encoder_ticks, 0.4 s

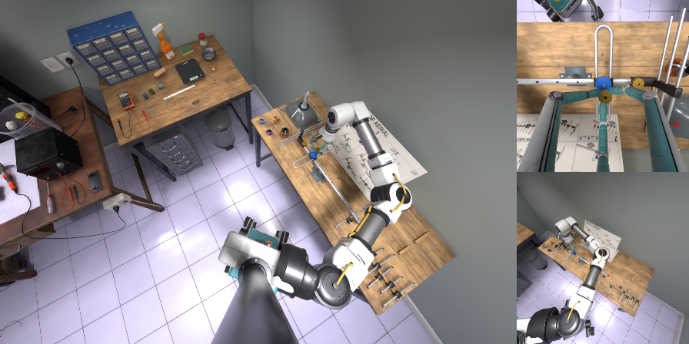R joints 84 30 -73 73 -101 100 -159, 624 -110 144, -1 0 -100, 94 35 -1, 21, tips 0 -12 198, 17 10 199, -16 10 199. Torso joints 336. Base. Camera 72 15 1035, 33 13 -93, 36 -93 0
3009,2386,1215,2881,900,3187,242,21,0,-12,198,17,10,199,-16,10,199,336,0,0,2048

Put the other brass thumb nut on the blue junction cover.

3001,2396,1215,2918,897,3180,268,6,1,1,194,-5,-2,190,4,1,191,336,0,0,2048
